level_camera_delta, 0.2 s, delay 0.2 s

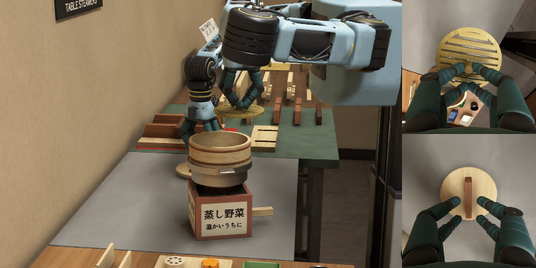R -5 544 1784, 0 100 0, 85 0 -52, 25, tips 19 -21 131, 19 21 131, -19 21 131, -19 -21 131. L 91 352 1504, -1 100 2, 98 0 22, 9, tips 18 12 130, 19 -13 131, -19 -7 128, -19 5 128. Base. Camera 1471, 0 27 96, 100 1 0

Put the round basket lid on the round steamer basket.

R500500500500500500501t500500500i500500500m500500500r500500500 L461483400499490499491t500493497i500512495m500506497r500494497 B500500500
